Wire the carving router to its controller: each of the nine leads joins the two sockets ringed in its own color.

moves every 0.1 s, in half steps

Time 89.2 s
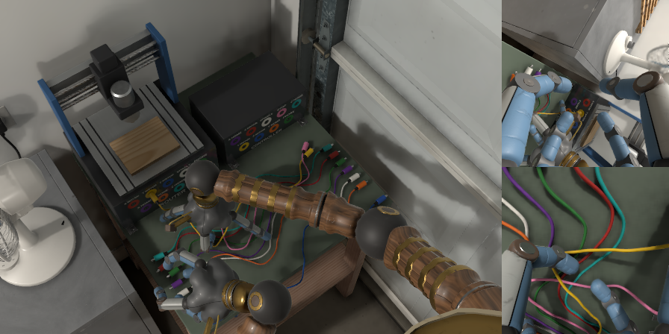C560 R466874416501600500520500598034t500472661i638502663m500526662r356500660e561791376 L451821361427559534436458436062t500541679i540500679m500459678r459500679e465826252

R498502490500500500500t500490502i499499501m500507501
R498500490t500493503i500498500m500505501
R500500489t500496503i502498498
R500502489t500497504i503498498m500502501
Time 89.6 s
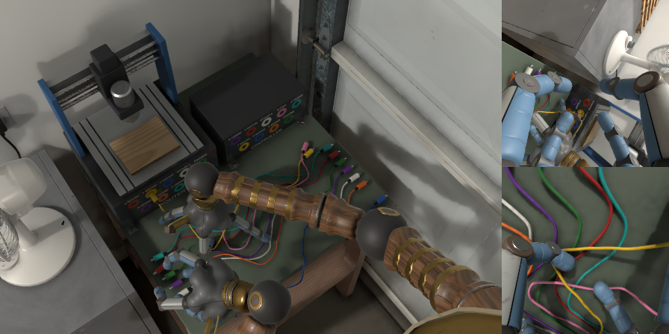C560 R465874415500600500520500598044t500468661i639500663m500531663r356500660e561792375 L451821361427559534436458436062t500541679i540500679m500459678r459500679e465826252

R500502489t500498504i507499495
Rt500498504i507500495m500500501
R499496494t500498504i506500495m500499500
R500488496i504500496m500498500
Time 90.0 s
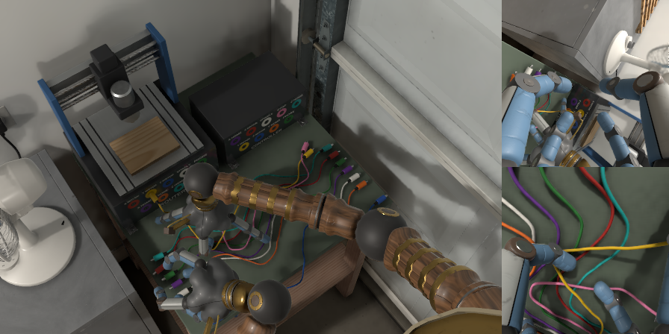C560 R465873414501600499520501598043t500469663i646500657m500531663r356500660e561792375 L451821361427559534436458436062t500541679i540500679m500459678r459500679e465826252

R501484497t500503501i501500499m500494499r498500498
R502486499t500511499i499500500m500489500
R501492502t500514498m500488499
Rt500503498i501500499m500497498 L501498497
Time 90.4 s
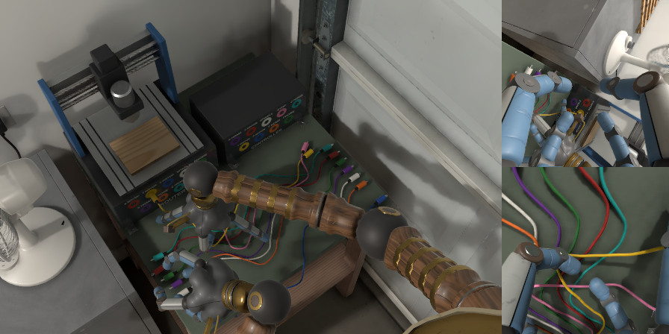C560 R465871415501600500520500598021t500480663i642500661m500521663r358500661e561792376 L451821361427559534436458436062t500541679i540500679m500459678r459500679e465826252

R501500502t500504497i501500499m500493496r499500499
Rt500503500i504500496m500496500r496500497
R503500501t500503499i503501497m500497499r497500497
R503500501t500504498i500501500m500494497r501500501
